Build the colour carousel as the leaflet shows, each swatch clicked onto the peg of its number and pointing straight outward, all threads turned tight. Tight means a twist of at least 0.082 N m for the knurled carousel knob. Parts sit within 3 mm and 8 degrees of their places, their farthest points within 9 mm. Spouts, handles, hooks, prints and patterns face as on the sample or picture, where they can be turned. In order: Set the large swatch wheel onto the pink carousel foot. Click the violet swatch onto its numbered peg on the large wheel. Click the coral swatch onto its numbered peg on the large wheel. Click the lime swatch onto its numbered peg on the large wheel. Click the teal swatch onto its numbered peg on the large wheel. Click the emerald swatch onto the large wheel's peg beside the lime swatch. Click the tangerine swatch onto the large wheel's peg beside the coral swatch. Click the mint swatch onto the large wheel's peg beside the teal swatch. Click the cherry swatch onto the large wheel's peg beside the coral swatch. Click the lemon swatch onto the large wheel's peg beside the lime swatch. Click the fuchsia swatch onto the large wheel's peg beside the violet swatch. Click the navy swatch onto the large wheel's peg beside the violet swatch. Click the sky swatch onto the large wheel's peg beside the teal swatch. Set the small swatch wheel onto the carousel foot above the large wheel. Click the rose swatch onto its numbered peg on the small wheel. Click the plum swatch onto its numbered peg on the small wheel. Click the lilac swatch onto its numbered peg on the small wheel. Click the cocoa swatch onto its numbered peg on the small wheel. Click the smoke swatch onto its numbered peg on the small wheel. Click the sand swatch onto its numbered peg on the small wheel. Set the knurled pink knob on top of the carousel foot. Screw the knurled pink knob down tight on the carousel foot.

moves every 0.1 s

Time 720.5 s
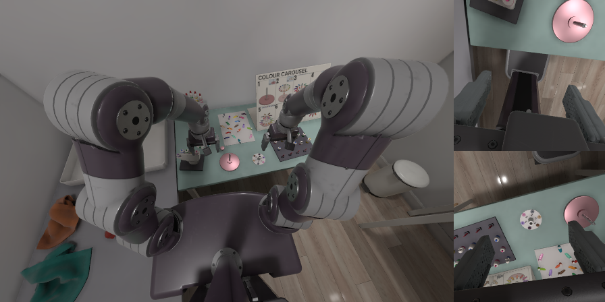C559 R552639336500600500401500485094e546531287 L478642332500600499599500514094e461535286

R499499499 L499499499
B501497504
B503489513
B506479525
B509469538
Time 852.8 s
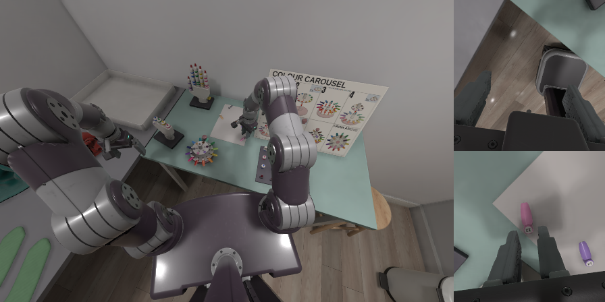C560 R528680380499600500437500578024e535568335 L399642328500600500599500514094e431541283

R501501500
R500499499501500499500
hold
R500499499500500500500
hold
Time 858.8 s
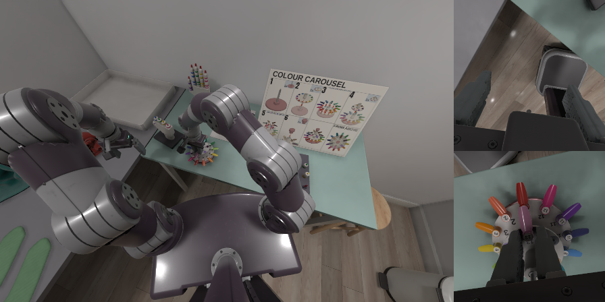C560 R465668346500600500405500531019e501560312 L400642328500600500599500514094e431541284

R502497499
R502491500
R501482500
R502467499
R507457500
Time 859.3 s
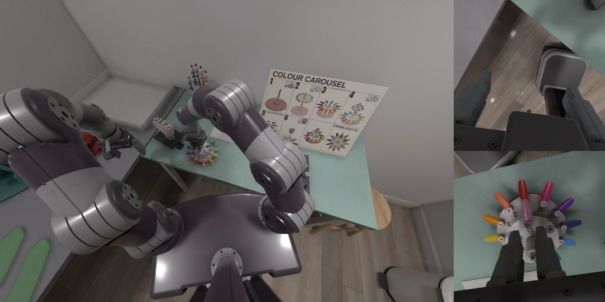C560 R465658346499600500405499531019e504556310 L400642328500600500599500514094e431541284

R523467504
R540485510
R553499514
R561506517
R564508517
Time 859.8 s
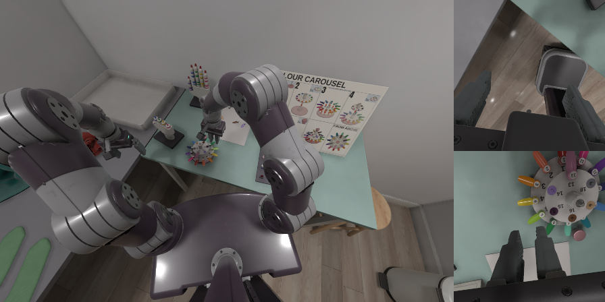C560 R489653353499600500405499531019e517548310 L399642328500600500599500514094e431541284

R565508517
R565509517
R565509517e528500515 Le500501500
R563509517501500499500e528502515
R560510516e527506514
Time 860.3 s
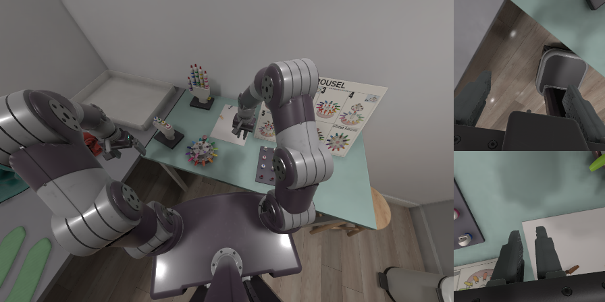C559 R523659363499600500405499531019e533548317 L399642328500600500599500514094e431541284

R546510511e521508511
R528509506e512507509
R513506502e505504506
Re501502502
hold
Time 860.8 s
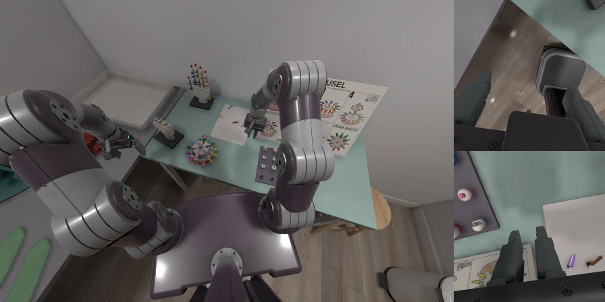C560 R533662366499600500405499531019e539551321 L399642328500600500599500514094e431541284

hold
hold
hold
B503500505
B513501518
B527503535
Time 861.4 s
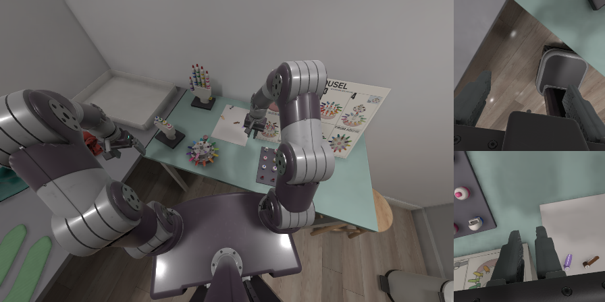C559 R533661367499600500405499531019e538551323 L399641329500600500599500514094e430541285

B539505550
B546506559
B548506563
B545506560
B537504549
